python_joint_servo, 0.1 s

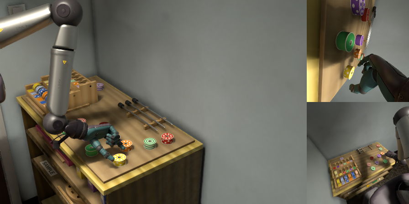R joints 31 74 -23 114 -28 -75 -51, 407 -336 54, 38 -72 -58, 86 50 -7, 43, tips 15 7 124, 15 86 125, 6 44 74, -10 40 66, -22 39 59. Torso joints 721. Base. Camera -114 -1224 784, 54 70 -46, 79 -61 0
arm.servo_j([0.542, 1.297, -0.399, 1.992, -0.482, -1.315, -0.897])
arm.gripper.move(0.043)
arm.move_thumb(0.015, 0.007, 0.124)
arm.move_index(0.015, 0.086, 0.125)
arm.move_middle(0.006, 0.044, 0.074)
arm.move_ring(-0.010, 0.040, 0.066)
arm.move_little(-0.022, 0.039, 0.059)
torso.move(0.721)
base.move(0.000, 0.000, 0.000)

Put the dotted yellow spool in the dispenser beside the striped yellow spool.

arm.servo_j([0.543, 1.305, -0.399, 1.984, -0.476, -1.318, -0.902])
arm.move_ring(-0.010, 0.040, 0.065)
arm.move_little(-0.021, 0.039, 0.059)
